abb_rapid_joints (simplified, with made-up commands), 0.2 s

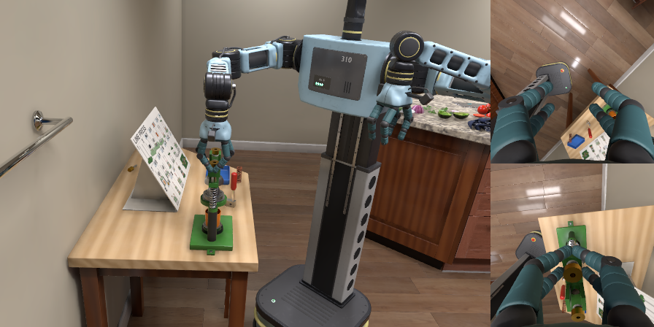R joints 83 14 -86 61 -98 89 -83, 574 -73 1035, 1 -1 -100, 64 -77 1, 0, tips 19 -6 131, 19 7 131, -19 21 131, -19 -19 131. L joints 86 85 -64 140 -73 105 47, 303 279 1165, -1 0 -100, 98 -18 -1, 54, tips 18 35 131, 19 -35 131, -19 -36 131, -19 35 131. Torso joints 805. Base. Camera 1246 633 1455, -69 -61 -39, -68 73 6
T_ROB_R: MoveAbsJ [83.5,13.8,-85.9,60.7,-97.6,89.0,-83.2], v10, fine, tool0;
T_ROB_R: g_MoveTo 0.0;
T_ROB_R: Set_thumb [18.7,-6.4,130.6];
T_ROB_R: Set_index [18.6,6.6,130.6];
T_ROB_R: Set_middle [-18.6,20.9,130.6];
T_ROB_R: Set_ring [-18.6,-19.3,130.9];
T_ROB_L: MoveAbsJ [86.5,85.1,-64.1,140.0,-72.5,104.8,46.6], v10, fine, tool0;
T_ROB_L: g_MoveTo 54.0;
T_ROB_L: Set_thumb [18.4,35.2,131.1];
T_ROB_L: Set_index [18.6,-35.0,131.0];
T_ROB_L: Set_middle [-18.6,-35.6,130.9];
T_ROB_L: Set_ring [-18.6,35.0,131.0];
Set_torso [805.4];
Set_base [0.0,0.0,0.0];

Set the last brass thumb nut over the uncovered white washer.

T_ROB_R: MoveAbsJ [83.1,14.2,-85.1,59.5,-98.5,89.5,-51.2], v50, fine, tool0;
T_ROB_R: g_MoveTo 8.2;
T_ROB_R: Set_thumb [18.7,-15.4,131.1];
T_ROB_R: Set_index [18.6,14.6,130.6];
T_ROB_R: Set_middle [-18.6,20.9,130.1];
T_ROB_R: Set_ring [-18.6,-19.3,130.4];
T_ROB_L: MoveAbsJ [86.5,85.0,-64.1,139.9,-72.5,104.8,46.6], v10, fine, tool0;
T_ROB_L: Set_index [18.6,-35.0,131.1];
T_ROB_L: Set_middle [-18.6,-35.0,131.1];
T_ROB_L: Set_ring [-18.6,34.9,130.8];
Set_base [-0.2,-0.1,0.0];
